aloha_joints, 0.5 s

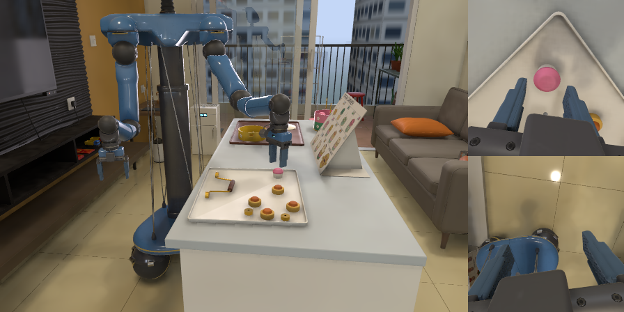R joints 9 4 111 0 -112 -9, 451 -272 788, 5 0 -100, 0 -100 0, 94. L joints 15 51 53 0 -104 98, 681 376 890, -1 0 -100, 92 39 -1, 51. Torso joints 607. Base. Camera 1884 -7 1361, -93 16 -34, 18 98 -1
[0.260, 0.894, 0.922, -0.004, -1.821, 1.706, 0.54, 0.152, 0.065, 1.940, 0.006, -1.955, -0.152, 1.00, 0.607, 0.000, 0.000, 0.000]

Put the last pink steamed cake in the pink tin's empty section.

[0.264, 0.891, 0.902, 0.005, -1.798, 1.711, 0.54, 0.152, 0.065, 1.939, 0.006, -1.955, -0.152, 1.00, 0.607, 0.000, 0.000, 0.000]
